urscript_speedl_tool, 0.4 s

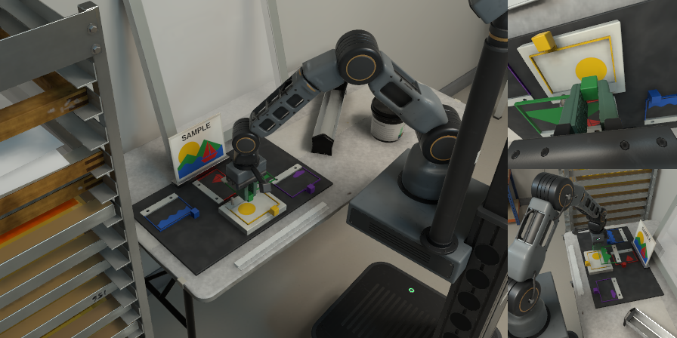R -9 1105 1197, 1 100 0, -77 1 -64, 17. Base. Camera 1206, 1 65 76, 100 -1 0

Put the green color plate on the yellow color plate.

speedl(in_tool([0.000, 0.020, 0.001, 0.01, 0.00, -0.09]), a=5)
rq_move(255)
set_base([0.000, 0.000, 0.000])
